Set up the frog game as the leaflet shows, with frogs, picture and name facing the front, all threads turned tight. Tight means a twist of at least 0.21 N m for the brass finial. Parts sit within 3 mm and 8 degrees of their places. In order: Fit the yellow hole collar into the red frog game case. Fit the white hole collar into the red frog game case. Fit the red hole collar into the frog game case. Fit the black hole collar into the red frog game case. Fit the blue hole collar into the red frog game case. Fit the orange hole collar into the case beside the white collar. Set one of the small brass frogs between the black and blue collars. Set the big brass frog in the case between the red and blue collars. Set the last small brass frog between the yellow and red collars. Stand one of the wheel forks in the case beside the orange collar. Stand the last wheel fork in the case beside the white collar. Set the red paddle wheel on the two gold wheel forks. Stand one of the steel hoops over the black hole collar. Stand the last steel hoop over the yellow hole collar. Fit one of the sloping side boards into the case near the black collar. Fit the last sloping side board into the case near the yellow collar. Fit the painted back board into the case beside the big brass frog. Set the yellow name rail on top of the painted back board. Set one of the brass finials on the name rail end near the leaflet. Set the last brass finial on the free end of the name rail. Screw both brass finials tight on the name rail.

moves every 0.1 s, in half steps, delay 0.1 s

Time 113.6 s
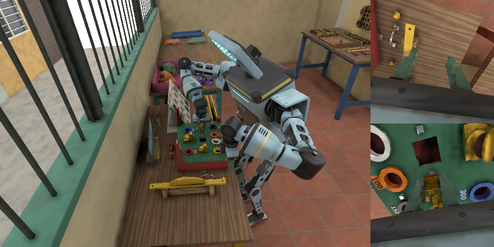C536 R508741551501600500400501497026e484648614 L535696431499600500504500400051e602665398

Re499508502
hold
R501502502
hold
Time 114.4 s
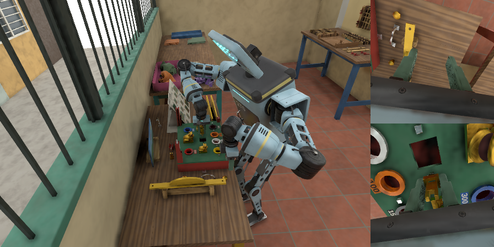C536 R508744551501600499400501496026e483650613 L535696431499600500504500400051e602664398

R500518500
R500514500
R500514500
R500516500
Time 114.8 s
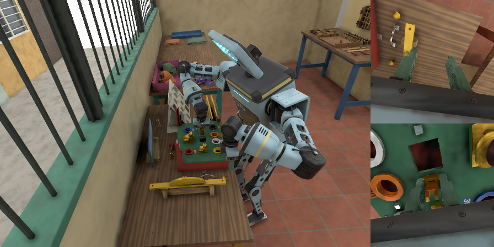C536 R508747551501600499400501496026e483652612 L535696431499600500504500400051e602664398

R500514500
R499512502
hold
hold
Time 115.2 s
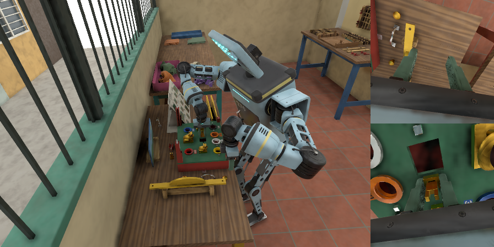C536 R508749550501600500400501496026e483653611 L535696431499600500504500400051e602664398

hold
R499506502
R499502502501500498510
R499502502501500498508
R500500500
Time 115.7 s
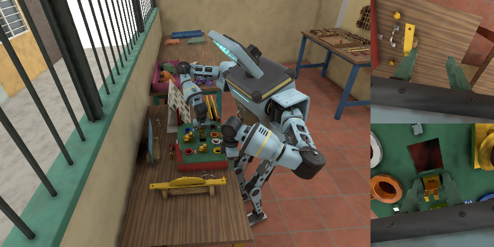C536 R508749551502600500400502496034e483653612 L535696431499600500504500400051e602664398

hold
R501494498
R501470498
R499444502
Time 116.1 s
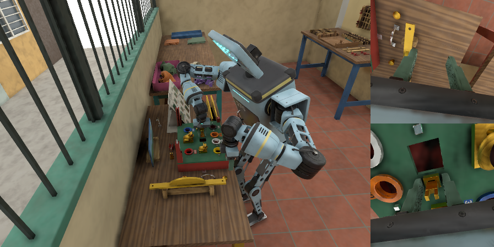C536 R508746550502600500400502496034e483651612 L535696431499600500504500400051e602664398

R496424513e516454536
R491416529e525452557
R485430556e534470589
R474444580
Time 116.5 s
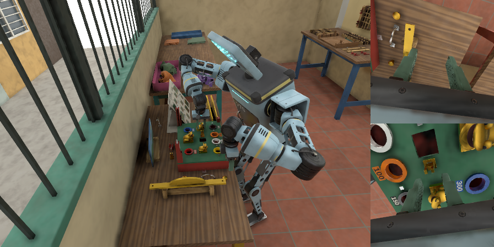C536 R507731555501600499400501496034e486643620 L535696431499600500504500400051e601665398

R471460596
R471460596
R472458594e578528615
R473458592e583544608
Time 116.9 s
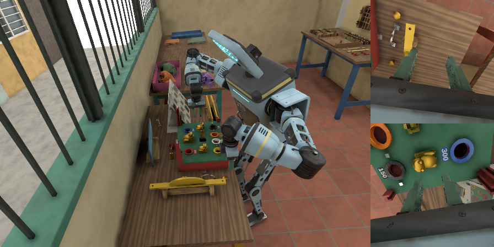C536 R501721575501600499400501496034e499642646 L535696431499600500504500400051e602664398

R472458594
R470458593
R472460594
R469458595
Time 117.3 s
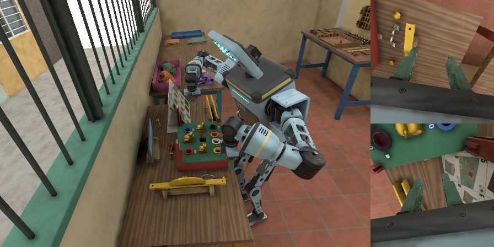C536 R494711597501600499400501496034e522657670 L535696431499600500504500400051e602665398

R469458595
R470460593
R471462589
R473464582
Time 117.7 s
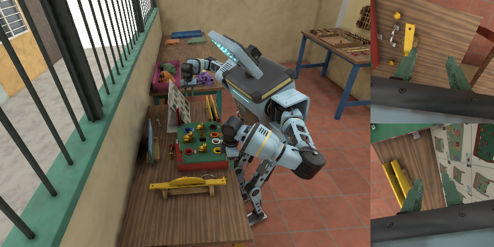C536 R488703615501600499400501496034e531668675 L535696431499600500504500400051e602665398

R481470565
R486480546
R493490525
R495496509502500501500
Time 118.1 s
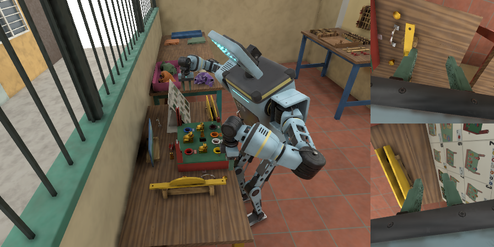C536 R485698627501600499400501496034e535674676 L535696431499600500504500400051e602665398

hold
hold
hold
B500498500
B499494500
